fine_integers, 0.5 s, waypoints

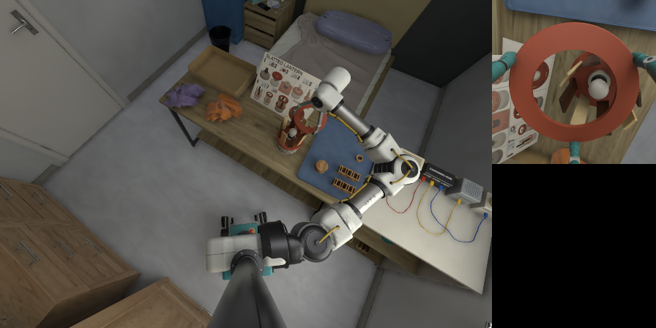R 594 -390 1053, 19 -6 -98, -53 83 -15, 157, tips 0 -85 201, 73 43 202, -73 43 202. Base. Camera 75 -16 1832, 36 -3 -93, -10 -100 -1
59449,-38975,105269,-8454,28512,-1698,15663,0,-8505,20130,7285,4291,20201,-7269,4317,20192,0,0,0

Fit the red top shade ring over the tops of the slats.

59141,-32735,101819,-10716,29537,-30,14289,0,-5586,20582,2938,1736,20503,-3171,1917,20491,4,54,2
